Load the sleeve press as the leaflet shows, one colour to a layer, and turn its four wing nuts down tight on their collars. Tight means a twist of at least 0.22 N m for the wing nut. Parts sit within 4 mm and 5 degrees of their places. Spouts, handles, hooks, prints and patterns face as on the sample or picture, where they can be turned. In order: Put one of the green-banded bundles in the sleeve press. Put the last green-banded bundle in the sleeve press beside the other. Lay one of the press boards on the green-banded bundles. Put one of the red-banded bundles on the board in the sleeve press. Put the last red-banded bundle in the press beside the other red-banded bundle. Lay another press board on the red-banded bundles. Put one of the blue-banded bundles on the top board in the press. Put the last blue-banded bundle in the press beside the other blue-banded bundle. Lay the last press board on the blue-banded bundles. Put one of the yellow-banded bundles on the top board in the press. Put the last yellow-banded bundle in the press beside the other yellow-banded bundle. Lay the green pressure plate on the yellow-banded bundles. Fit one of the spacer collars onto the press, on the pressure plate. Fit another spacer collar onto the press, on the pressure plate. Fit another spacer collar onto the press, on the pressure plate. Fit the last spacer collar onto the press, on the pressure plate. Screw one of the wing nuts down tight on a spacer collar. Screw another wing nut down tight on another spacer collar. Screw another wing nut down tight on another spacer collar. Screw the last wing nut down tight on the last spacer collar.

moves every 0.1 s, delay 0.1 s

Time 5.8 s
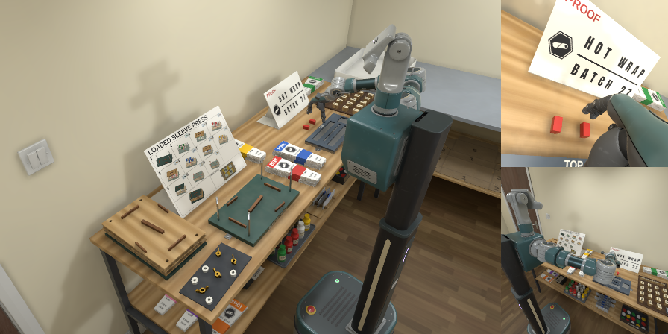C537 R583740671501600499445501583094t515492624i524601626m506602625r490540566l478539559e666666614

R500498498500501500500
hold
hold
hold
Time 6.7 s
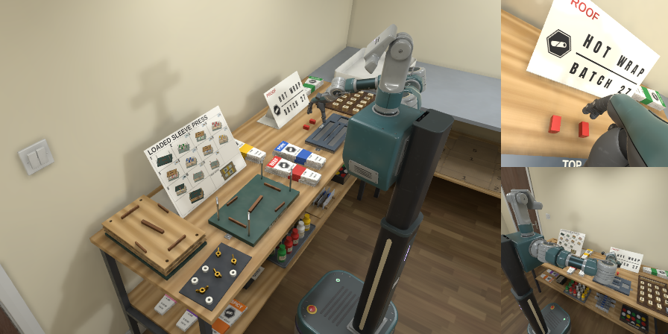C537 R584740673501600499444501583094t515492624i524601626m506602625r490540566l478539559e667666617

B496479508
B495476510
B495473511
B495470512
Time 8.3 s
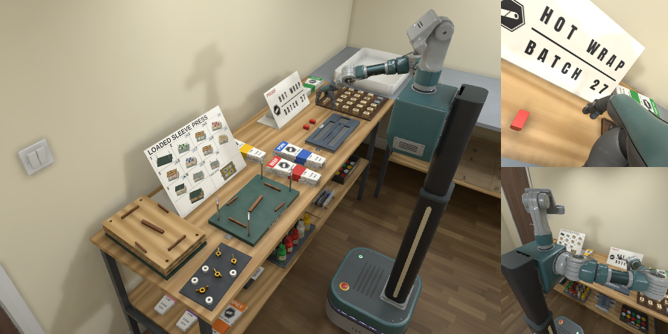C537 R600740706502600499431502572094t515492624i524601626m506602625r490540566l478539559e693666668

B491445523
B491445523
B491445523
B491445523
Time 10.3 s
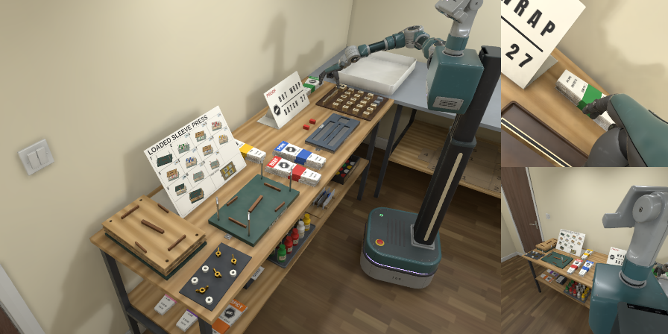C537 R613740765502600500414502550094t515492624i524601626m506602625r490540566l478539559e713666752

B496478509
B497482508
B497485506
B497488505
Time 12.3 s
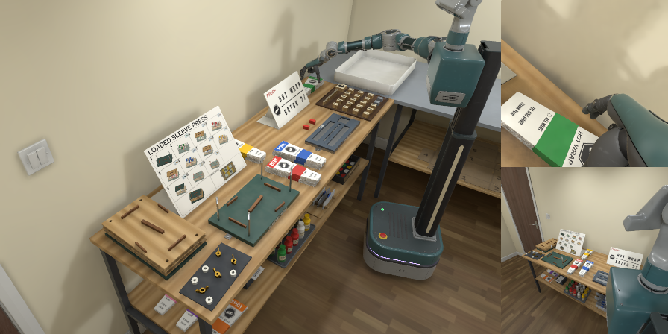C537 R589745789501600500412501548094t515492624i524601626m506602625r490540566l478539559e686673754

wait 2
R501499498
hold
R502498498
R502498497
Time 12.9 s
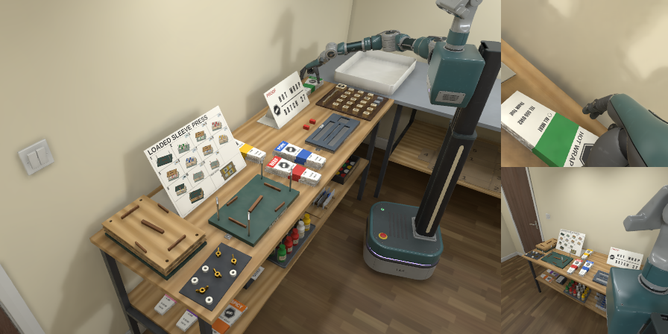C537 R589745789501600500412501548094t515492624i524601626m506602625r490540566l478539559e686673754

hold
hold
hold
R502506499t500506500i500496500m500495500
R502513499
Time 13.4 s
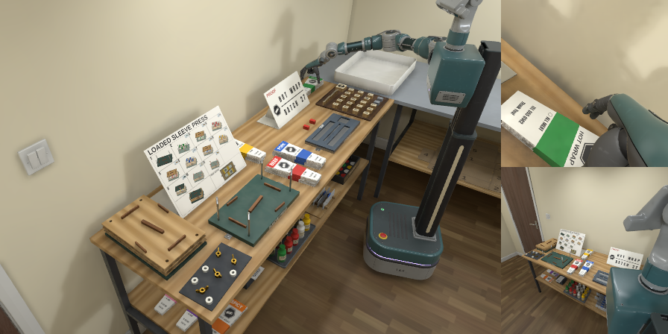C537 R589745788501600500412501548093t515493624i524601626m506601625r490540566l478539559e686674754

R502516498i500497499m500495500
R501512498i500501500m500499500
R502507498t500506501i500498500m500497500r500500499
Rt500501500m500499500r500501500
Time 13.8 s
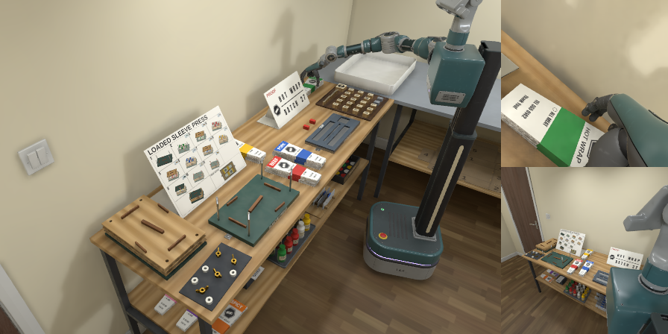C537 R589751789501600500412501548083t515499624i524598626m506596625r490540566l478539559e685676753

Rt500499500
hold
Rt500503500i500498500m500497500
Rt500509500i500493500m500492500
R500499499t500512500i500489500m500488500r500499500
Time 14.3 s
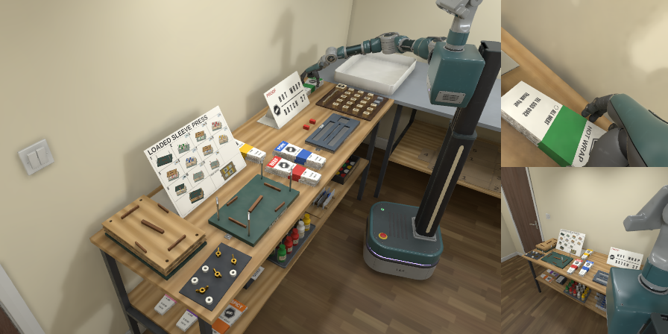C537 R589751789501600500412501548077t515501624i524593626m506593625r490541566l478539559e685676753

Rt500512500i500489500m500492500
R501500498t500501500i500501500m501500500
Rt500510500i500499500m500497499r500500499l501500499
Rt501520499i499494500m500492499r500500497l501500497
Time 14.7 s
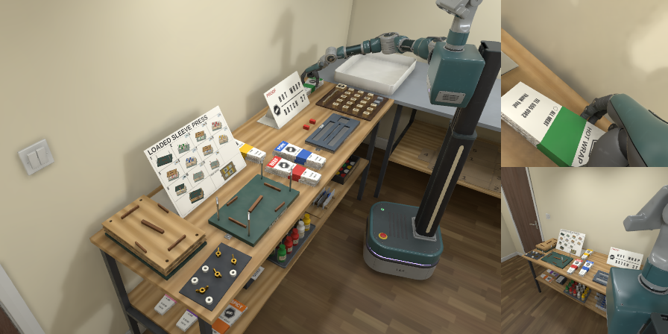C537 R589751789501600500412501548069t515505624i524588626m506589625r490540566l478539559e685676753

Rt501525498i499489500m500488499
R501498498m500487499r500500497l501500497
R501490498t501524497i499488499m500486498r500500497
R501479499r500500497l501501498
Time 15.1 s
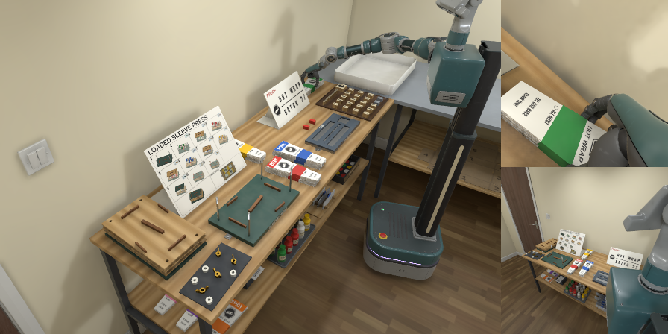C537 R589751788501600500412501548066t515507624i524588626m506589625r491540562l479539556e685676754

R501463499r500500497l500500498
R501451498
R501443497r500500497l500500498
R501441495
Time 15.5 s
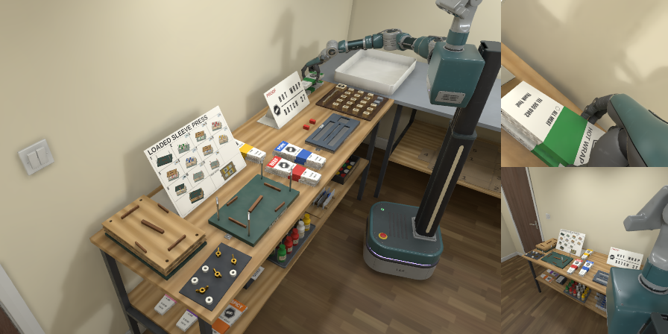C537 R589736789501600501412500548065t515507624i523587625m507588625r491540559l479539554e689669756

R502442488500501500500
R502445480i500489500r499501499l500501499
R504454467e508481504
R506463456i499487500m499491499r499501499l500501499e509484503
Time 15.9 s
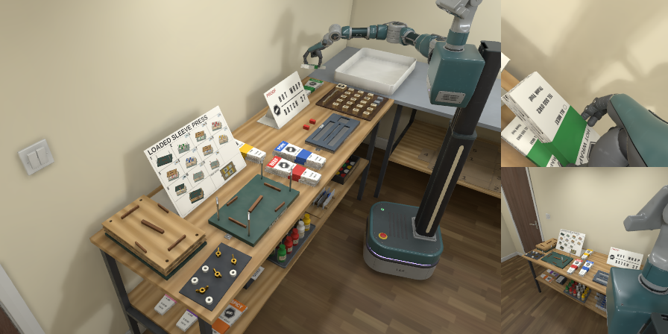C537 R590714783501600501413500549063t515509624i524588625m507585625r490540557l479540552e693661758

R508478447500501499500
R508489444r500502499l500501499
R506500441
R504502441499501500500
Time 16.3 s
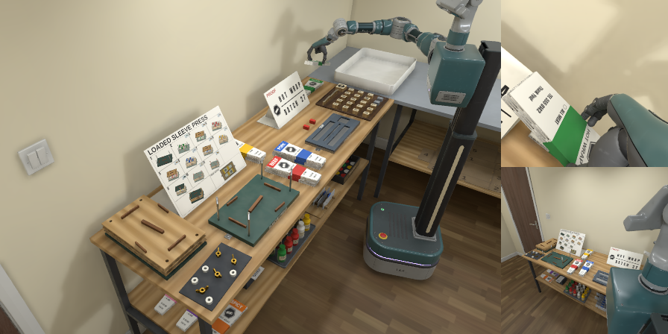C537 R593706762501600501413501550063t515509624i523588625m506585625r490542556l478541551e696658759

R501504440
R499504440500501500500
R496504440
R494505441500501500500
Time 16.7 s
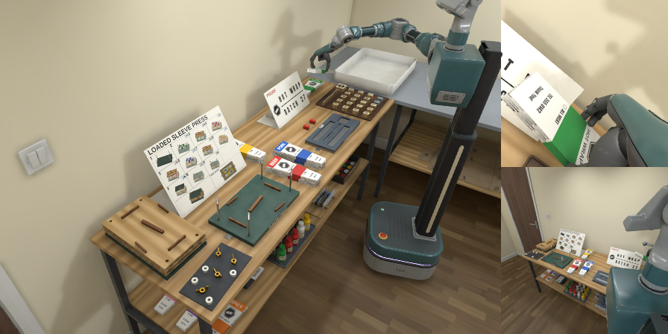C537 R593708738501600501414500551063t515509624i523588625m506585625r490542556l478541551e689659757

R492505441
R491505441e464501484
R490505442500501499500e462502481
R489505442e460503477
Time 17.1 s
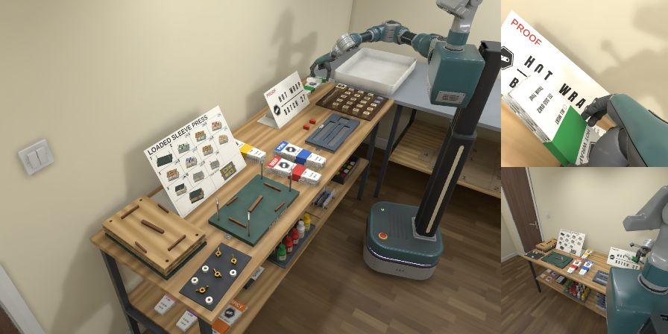C537 R589710715501600501415500552063t515509624i523588625m506585625r490542556l478541551e675660750

R488505442499501500500e460503474
R489505442500501500500
R490503442500501500500
R491502442
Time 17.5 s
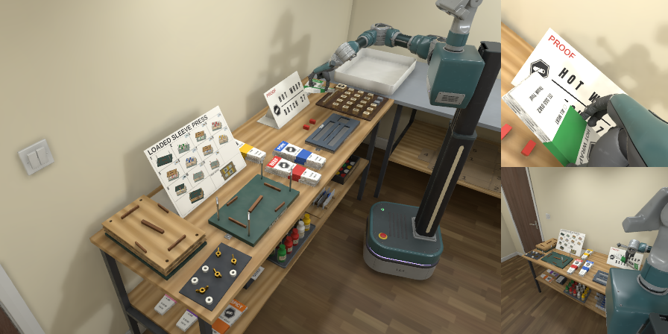C537 R585712691501600500416501554063t515509624i523588625m506585625r490542556l478541551e658662738

R492502441500501500500
R494502441
R495500441500501501500
R496500441
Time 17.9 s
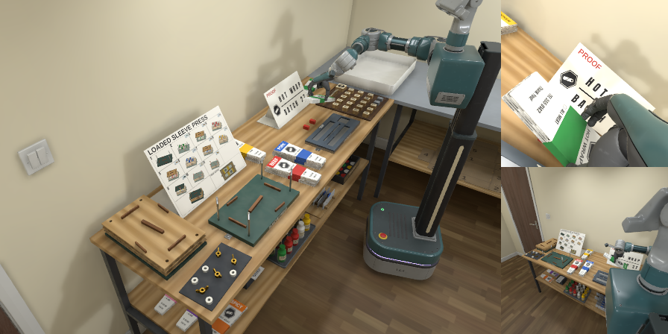C537 R581714668501600500416501555063t515509624i523588625m506585625r490542556l478541551e645662722

R497499441
R499498440
R500497441500501500500e481505449
R501496442e484503448
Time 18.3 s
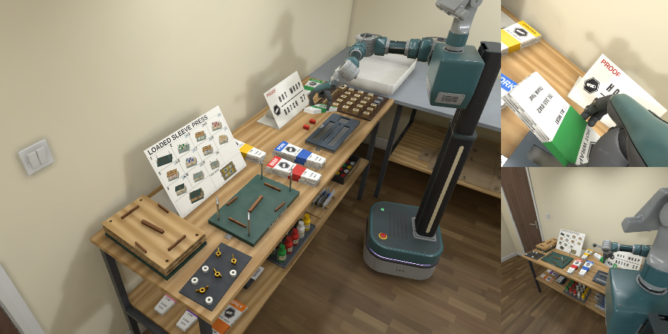C537 R580713644501600500417500555063t515509624i523588625m506585625r490542556l478541551e636663702

R502497446e488502451
R502497453
R501497466
R501498478
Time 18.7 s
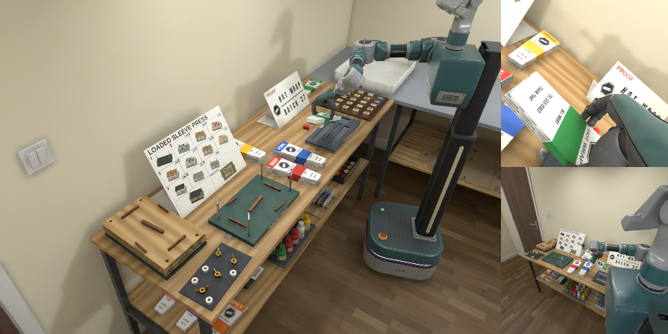C537 R580712623501600500417501556063t515509624i523588625m506585625r490542556l478541551e632663684

R501499490
hold
R501499500
hold
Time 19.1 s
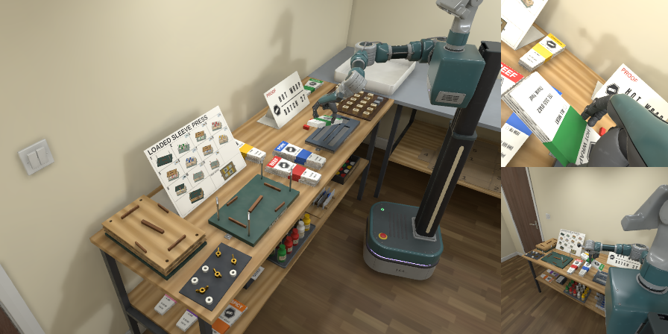C537 R580712619501600500417500556063t515509624i523588625m506585625r490542556l478541551e632663682

hold
hold
R501499501
hold
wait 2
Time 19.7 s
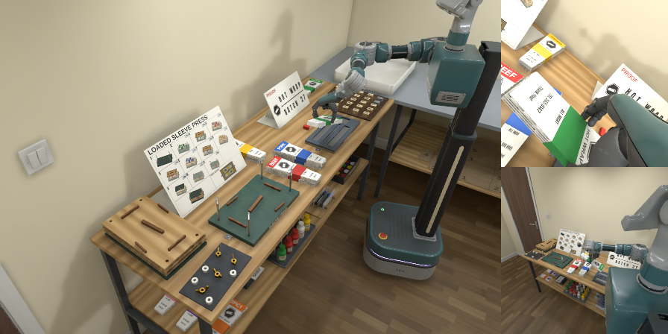C537 R580712620501600500417500556063t515509624i523588625m506585625r490542556l478541551e632663682

B501501500
B503507500
R501500500 B506515500
B509524500
B512532501
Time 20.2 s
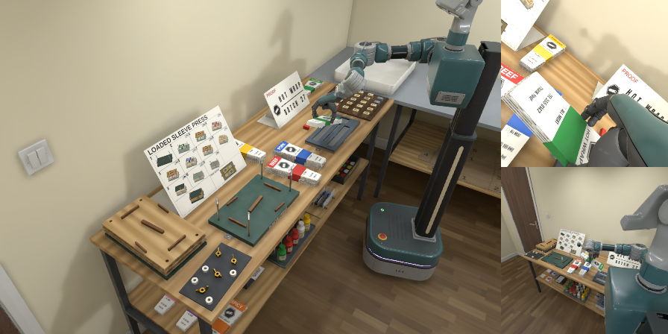C537 R578712617501600500417501556063t515509624i523588625m506585625r490542556l478541551e629663678

B515540501
B517547501
R501499499 B520552500
B521556500
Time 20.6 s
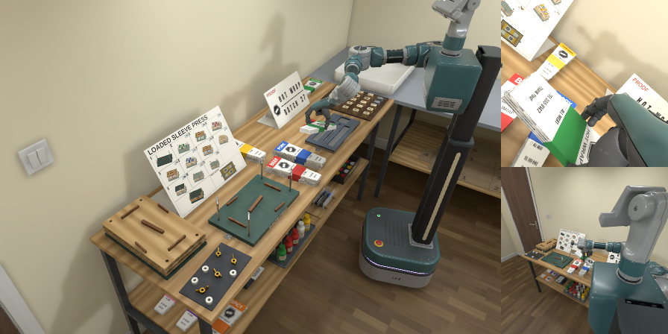C537 R568712602501600500417501556063t515509624i523588625m506585625r490542556l478541551e618663662

B523560500
B524564501
B525566501
B525567501
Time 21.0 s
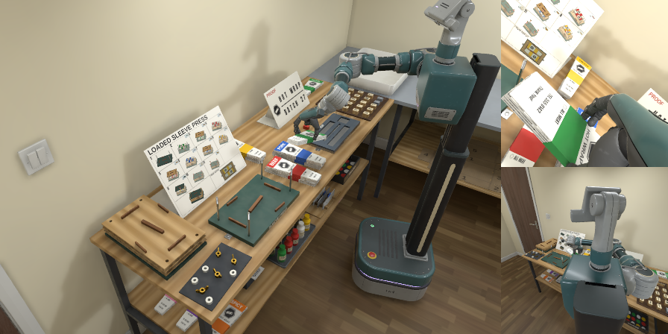C537 R552712580501600500417501556063t515509624i523588625m506585625r490542556l478541551e602663639

B525567500
B525566500
B524563501
B523560501
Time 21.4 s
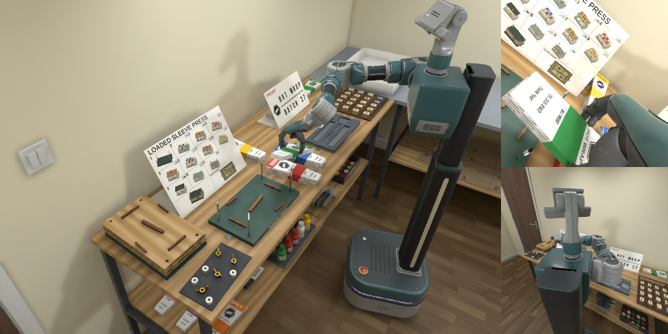C537 R536712555501600500417500555063t515509624i523588625m506585625r490542556l478541551e585663616

B521556501
B520551500
B517545500
B515538500
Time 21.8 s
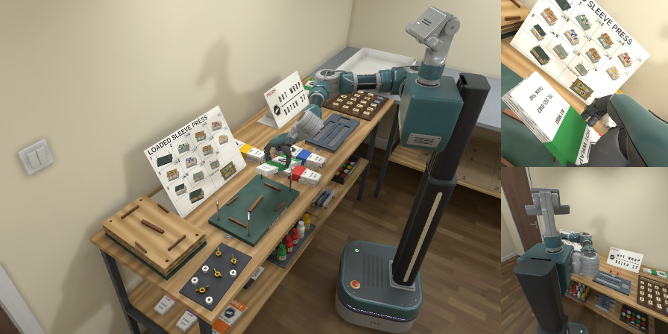C537 R522712535501600500417500555063t515509624i523588625m506585625r490542556l478541551e572663597

B511531500
B509523501
B506515500
hold
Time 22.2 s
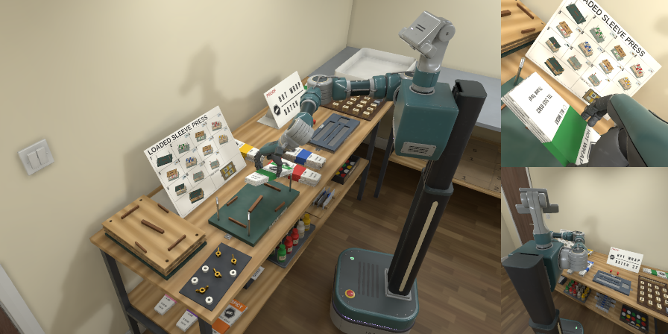C537 R515712524501600500417500555063t515509624i523588625m506585625r490542556l478541551e565663587

hold
hold
hold
hold
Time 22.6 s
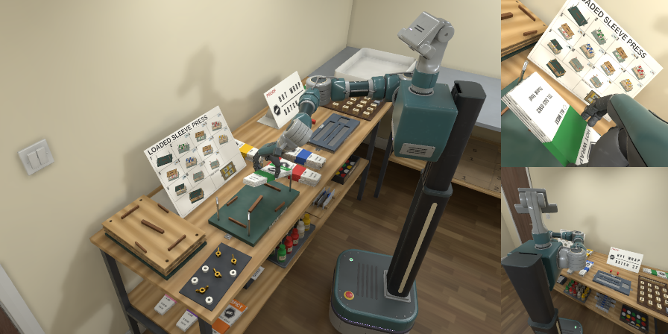C537 R514712525501600500417500555063t515509624i523588625m506585625r490542556l478541551e565663588

hold
R501499500
R503499503 B500502500
R504499506 B501505500
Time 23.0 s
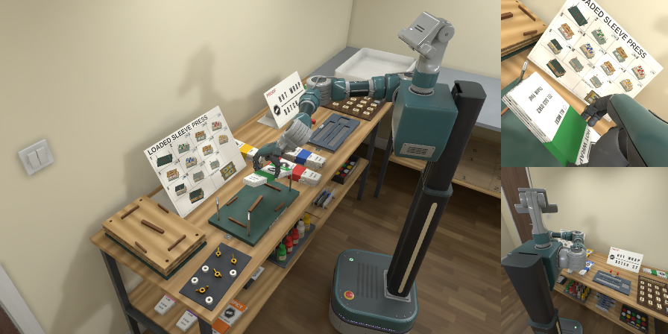C537 R514712524501600500417500555063t515509624i523588625m506585625r490542556l478541551e565663588

R505499508 B502508500
R505499509 B503511500
R506500510 B503513501
R507500512 B503514501
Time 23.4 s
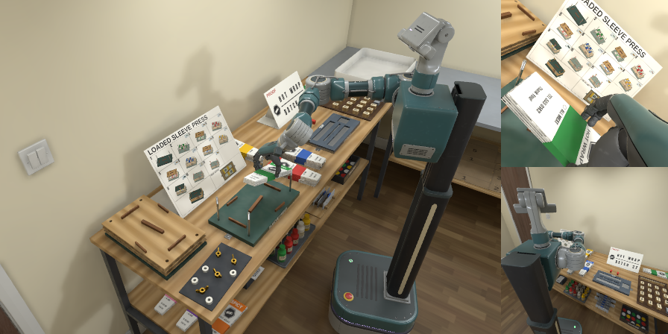C537 R514712525501600500417500555063t515509624i523588625m506585625r490542556l478541551e564663589

R508499513 B503515501
R508499514 B503515500
R507499514 B503515500
R507499514 B503514500
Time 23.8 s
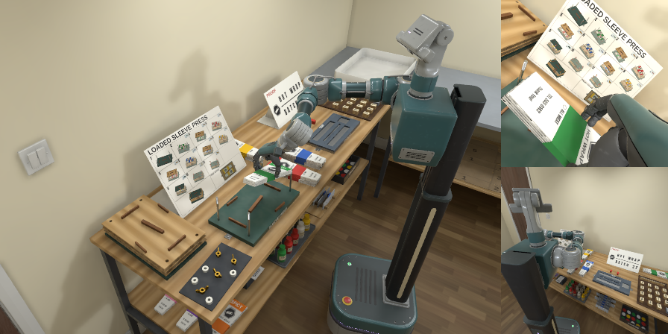C537 R514712525500600500417500555063t515509624i523588625m506585625r490542556l478541551e562663589

R507499512 B503513501
R506499510 B502511500
R505500507 B501509500
R504499505 B501506500
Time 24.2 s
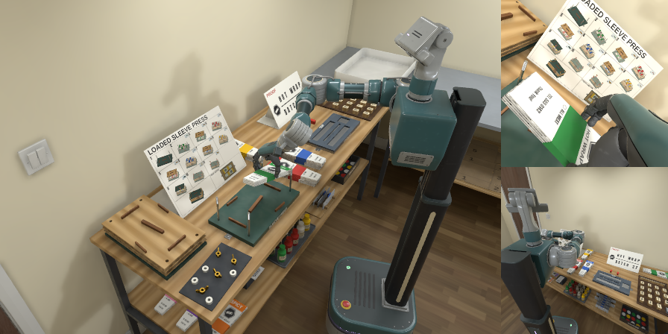C537 R514712525501600500416500555063t515509624i523588625m506585625r490542556l478541551e561663589

R503499502
R501499501
hold
hold
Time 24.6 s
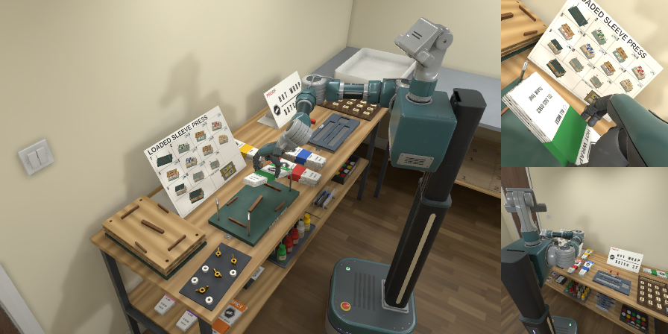C537 R514712525501600500416500555063t515509624i523588625m506585625r490542556l478541551e561663589

hold
hold
R501507497502500499500e498494494
R500515495505500498500e496493486
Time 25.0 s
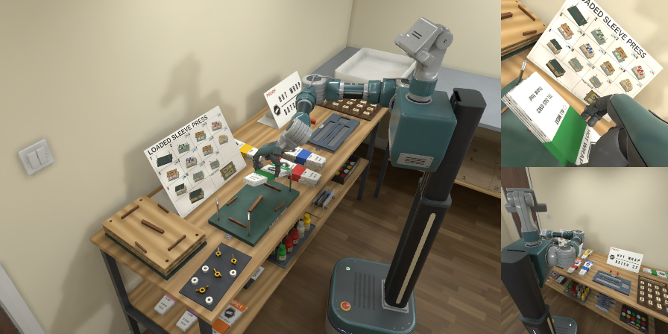C537 R514713525501600501416500555063t515509624i523588625m506585625r490542556l478541551e561662589

R499526492509500497500e495501478
R499534490511500496500e495515471
R499543488513500495500i500487500m499491500r500501500e497528466
R499546487514500494500e500537461
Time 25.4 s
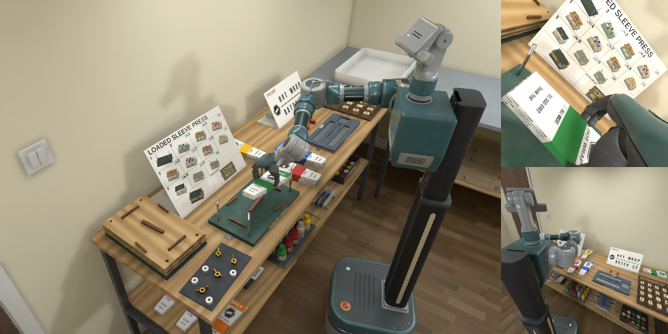C537 R514726522507599515416497555063t515509624i524588626m506585625r490542556l478541551e559667578

R499544488513500495500e503537462
R499538491511500496500e506533468
R500527495507500498500e506525478
R501518498504500499500e505517488
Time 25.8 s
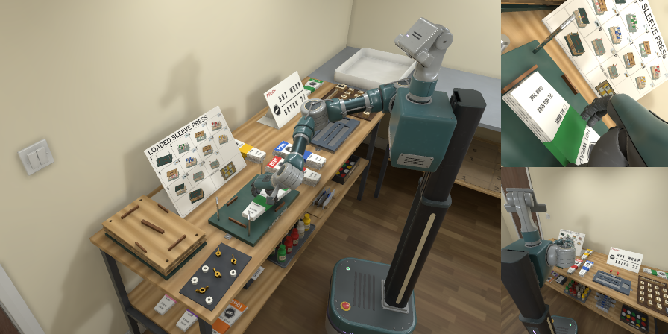C537 R513742519513594531416494554063t515509624i524588626m506585626r490543556l478541551e561680565

R501508500e502509494
hold
hold
hold
R501503499500499500500
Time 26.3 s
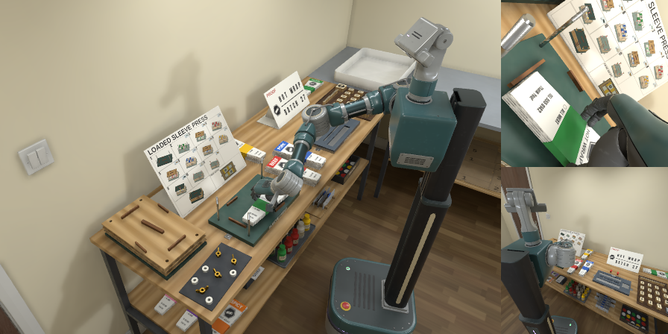C537 R513744519513594532416494554063t515509624i524588626m506585626r490543556l478541551e562682564

R500507499501499500500
R501509499
R501507500
R501506500
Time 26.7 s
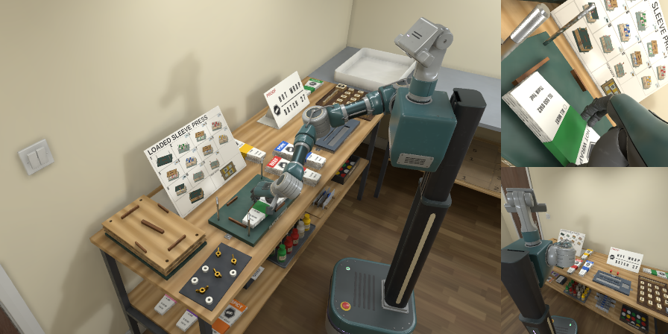C537 R513748518513594533416493553063t515509624i524588626m506585626r490543556l478541551e562684562

R501505500
R501503500
hold
hold
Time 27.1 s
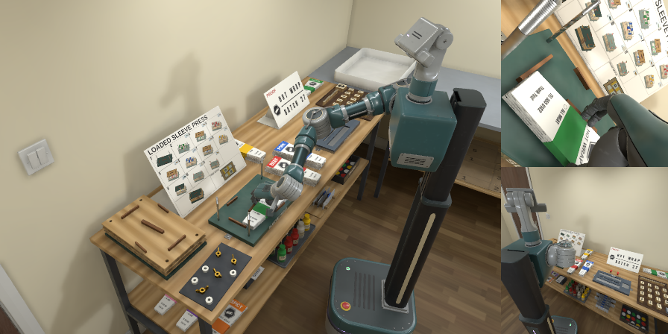C537 R513749519513594533416493553063t515509624i524588626m506585626r490543556l478541551e562684562

hold
R501500500t500511500i500493500m500496500
Rt501500500i500499500m500499500
Rt500499500i500501500m500501500
R501499500t500499500i500502500m500502500
R501491500t500499500i500502500m500503500
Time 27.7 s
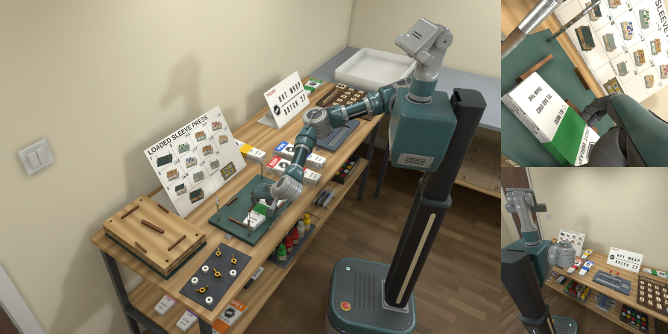C537 R513749519513594533416493553066t516507624i524590626m506586626r490543556l478541551e562684562

R501483503t500498500i500503500m500504500
R501478517t500491500i500508500m500508500r500498503l500499503
R501479533498500500500t500486500i500512500m500513500r500497504
R501483547497500501500m500511499r500498506l501498506
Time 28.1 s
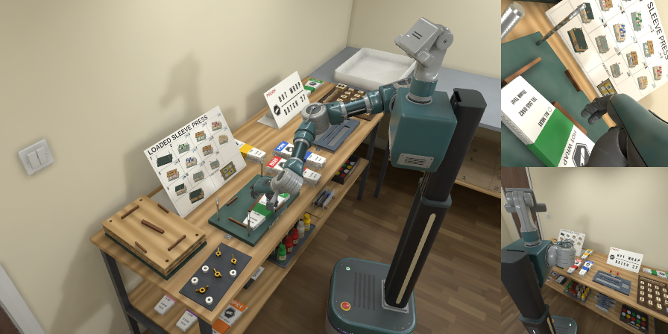C537 R513742525513594532416493553085t515497625i524599626m506595626r490541559l478541553e561680570

R502488554497499501500l501499503e504483558
R502490557497499501500i500499500e508482558
R501490556497499501500r500500502l500500502
R501490556497500501500r500500502l500499502
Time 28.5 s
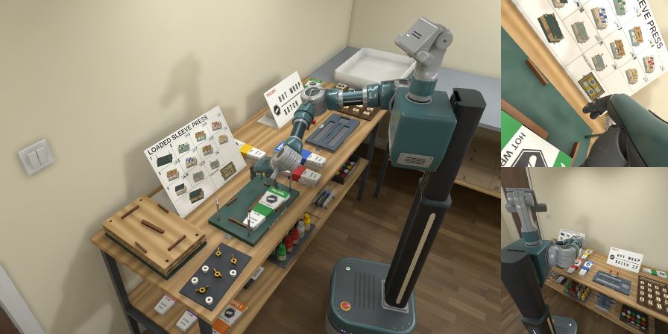C537 R513737547511596527415494553095t515492624i524601625m506602625r490540563l479539556e564673594

R502491556497500501500r500500502l500500502
R502490556497500501500r500500502l500500502
R501493560497500501500r500500502
R500492558496499501500r500500502
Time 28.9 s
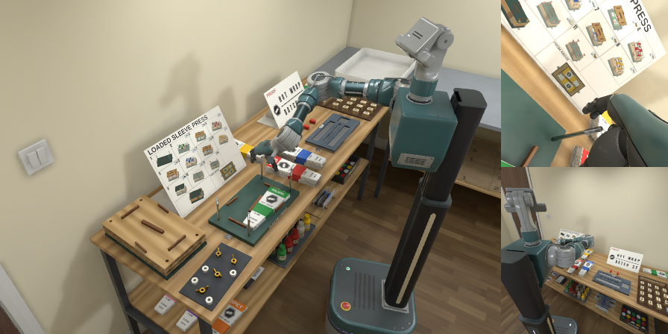C537 R513734570509597523415495552095t515492624i524601625m506602625r490540565l478539559e573668615

R501490556497499501500
R502489554497499501500r500501501
R501489554497499501500
R501490556497499501500
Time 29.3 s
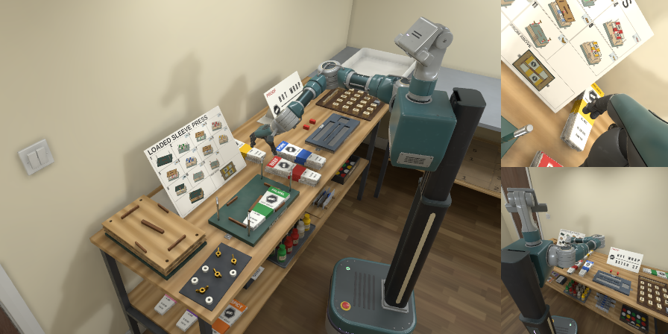C537 R513730594507598518414497551095t515492624i524601625m506602625r490540566l478539559e587664631

R501491556497499501500
R502490556497500502500
R501490555497500502500
R501490555496499501500
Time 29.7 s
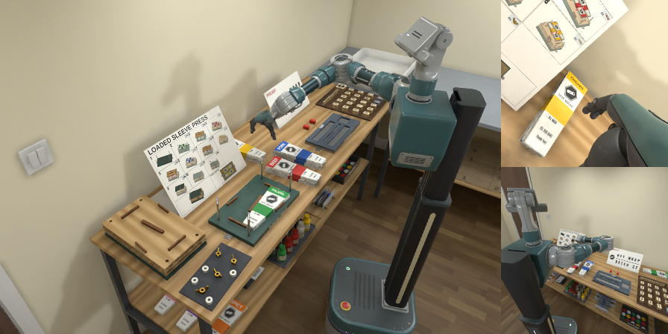C537 R513726617505599514414498551095t515492624i524601625m506602625r490540566l478539559e601661641

R501490555496499501500
R502490556497499502500
R502490555497499502500
R501490555497499501500
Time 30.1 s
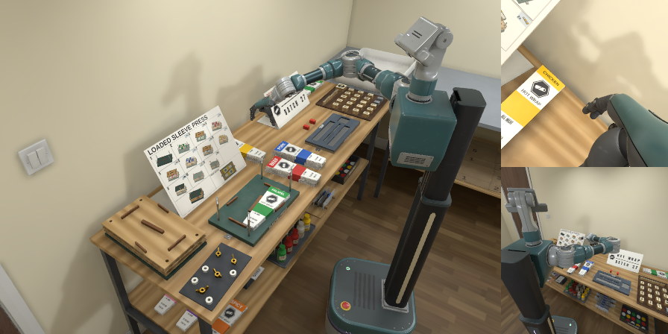C537 R513723640504600509413499549095t515492624i524601625m506602625r490540566l478539559e612660647

R501490555497500501500
R501490555497500502500
R502490554497499502500
R502491552497499501500
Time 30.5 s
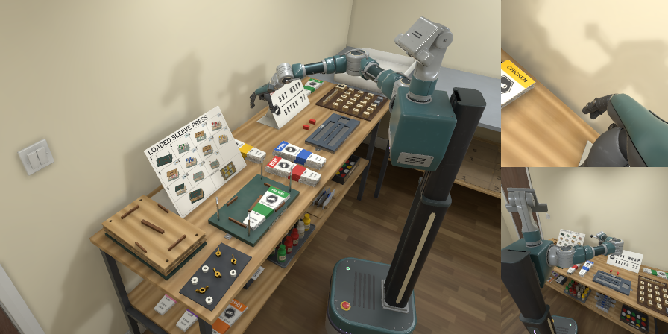C537 R513719663502600503413500549095t515492624i524601625m506602625r490540566l478539559e616660648

R501491547498499501500
R501495534499500501500
R501498522499500501500
R501500509
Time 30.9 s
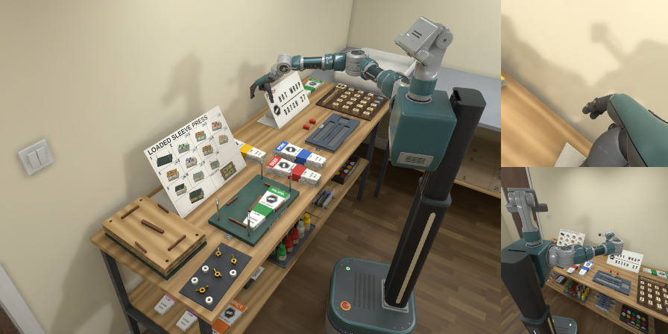C537 R513717678501600500412501548095t515492624i524601625m506602625r490540566l478539559e615660648

hold
R501499498
hold
hold
B499498500
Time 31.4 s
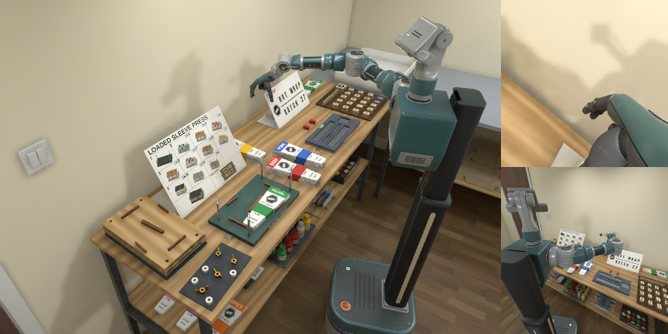C537 R513717679501600500412501548095t515492624i524601625m506602625r490540566l478539559e615660648

B498494500
B496489500
B494483500
R502500500 B492479499
